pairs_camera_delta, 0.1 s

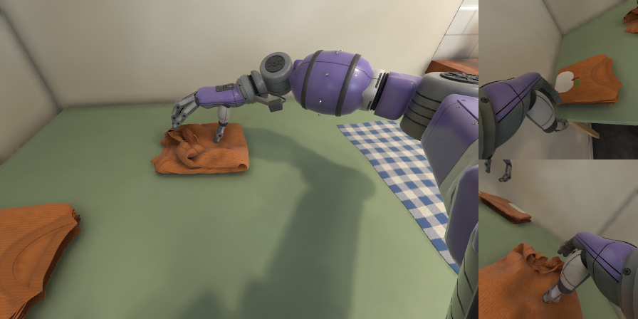R -99 -68 518, -47 70 53, -87 -31 -38, 88, tips 15 -3 125, 21 99 126, 4 101 125, -13 98 122. L -366 167 132, 0 76 64, 58 53 -62, 35, tips 15 -22 124, 21 -72 125, 4 -72 125, -12 -73 121. Base. Head -43 40. Camera 1130, 0 -76 -64

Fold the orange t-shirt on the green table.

R: position x=+4 y=+1 z=+1 rotation rx=+0.0 ry=-0.5 rz=+0.6 grip=-8 thumb thumb_x=+0 thumb_y=+3 thumb_z=-1 index index_x=+0 index_y=-4 index_z=+0 middle middle_x=+0 middle_y=-7 middle_z=+0 ring ring_x=+0 ring_y=-4 ring_z=+0 | L: grip=-1 thumb thumb_x=+0 thumb_y=-1 thumb_z=+0 index index_x=+0 index_y=+0 index_z=+0 middle middle_x=+0 middle_y=+1 middle_z=+0 ring ring_x=+0 ring_y=+1 ring_z=+0 | base forward=+0 left=+0 turn_left=+0.0
